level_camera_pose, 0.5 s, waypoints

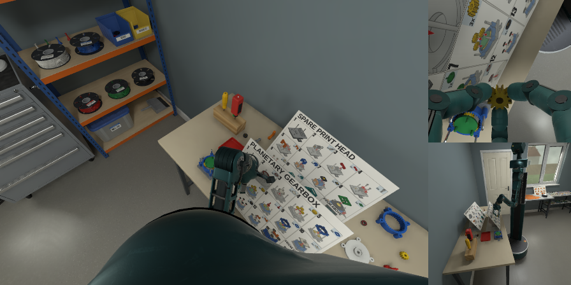R 94 677 284, -2 100 -1, -85 -2 -53, 21, tips 0 -19 152, 16 9 152, -16 9 152. Base. Camera 856, 0 82 57, 100 0 0
R524669321498600499415498447021t500500500i500500500m500500500 B500500500

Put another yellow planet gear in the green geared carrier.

R499676355500600500461500408006t500512495i486493492m513490493
